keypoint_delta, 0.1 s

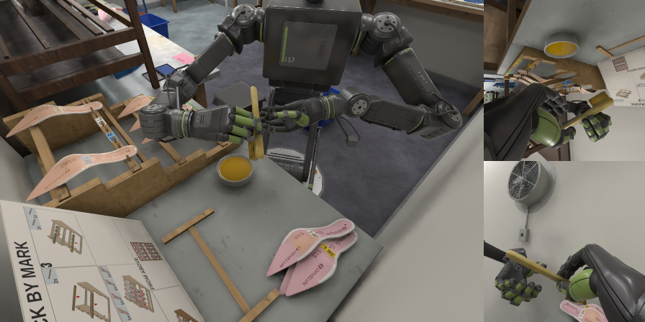R 24 355 420, 83 52 19, 54 -70 -46, 3, tips 14 38 124, 21 55 125, 5 57 127, -10 40 66, -22 39 60. L 68 366 460, -81 -41 -41, 55 -77 -32, 30, tips 15 -24 124, 21 -69 125, 4 -69 125, -12 -70 122, -28 -72 109. Base. Camera 1387, -1 75 67, 100 1 0

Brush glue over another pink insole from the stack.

R500500500503496498498503503t501520492i499491496m500493497r500500500l500500500 L497499499500501500500501500i500500500m500500500r500500500l500500500 B500500500
